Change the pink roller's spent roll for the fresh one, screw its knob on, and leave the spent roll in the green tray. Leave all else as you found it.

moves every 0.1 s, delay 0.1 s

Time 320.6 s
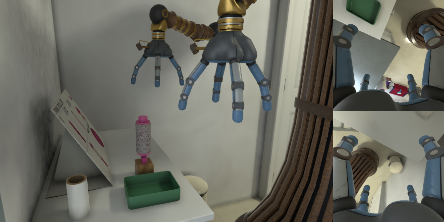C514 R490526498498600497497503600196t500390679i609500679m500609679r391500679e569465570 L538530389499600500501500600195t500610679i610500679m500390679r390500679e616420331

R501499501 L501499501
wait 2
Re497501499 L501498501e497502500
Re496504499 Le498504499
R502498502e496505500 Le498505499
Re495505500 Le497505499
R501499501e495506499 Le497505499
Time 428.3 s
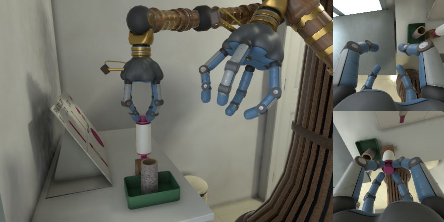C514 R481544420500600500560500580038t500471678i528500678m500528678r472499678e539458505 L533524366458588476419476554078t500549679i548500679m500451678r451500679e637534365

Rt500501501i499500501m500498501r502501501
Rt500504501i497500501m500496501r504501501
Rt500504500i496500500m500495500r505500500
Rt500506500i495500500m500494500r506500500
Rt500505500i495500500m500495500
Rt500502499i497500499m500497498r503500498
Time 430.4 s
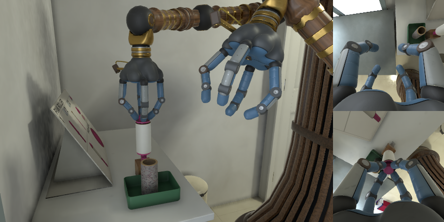C514 R481545420500600501598500522024t500478678i522500678m500521678r479500678e540457505 L533524366458588476419476554078t500549679i548500679m500451678r451500679e637533366

R501497503500489500500t500499500i501500500m500501500
R502497502500484500500t500498499i502500499m500502499r499500499
R502498502500476500500t500498499i502500499m500502499r498500499
R501499502500468501500t500496500i504500500m500505500r495500500
R502500502500465501500t500496501i504500501r494500501e502500494
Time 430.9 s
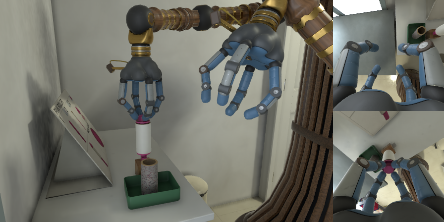C514 R480544420500600500585500552030t500475677i525500678m500524678r477500677e539457506 L533524366458588476419476554078t500549679i548500679m500451678r451500679e637533366

R502500502500468500500t500496501m500504501r495500501
R502499501500480500500i502500501
hold
hold
Rm500501500r499500500
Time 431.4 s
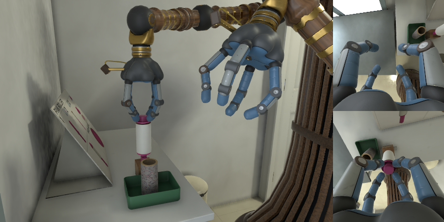C514 R481544420500600500560500580039t500471679i529500679m500529679r471500679e539457506 L533524366458588476419476554078t500549679i548500679m500451678r451500679e637533366

Rt500502500i497500500m500498500r502500500
Rt500504500i495500500m500496500r504500500
Rt500504500i495500500
Rt500504500i495500500m500495500r505500500
Rt500504500i496500500m500495500r505500500
Rt500502500i499500499m500498500r502500500
Rt500503498i493500497m500495497r505500497
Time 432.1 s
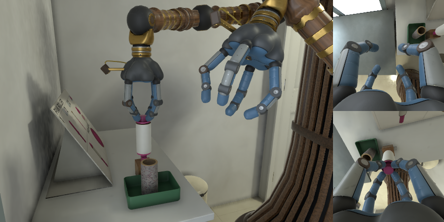C514 R481544420500600500560500580028t500476679i523500679m500524679r476500679e539457506 L533524366458588476419476554078t500549679i548500679m500451678r451500679e637533366

R501499502t500508496i486500493m500487493r513500493
Rt500513492i478500488m500480488r520500488
Rt500513493
R502498502500503500500
R502498502500520500500
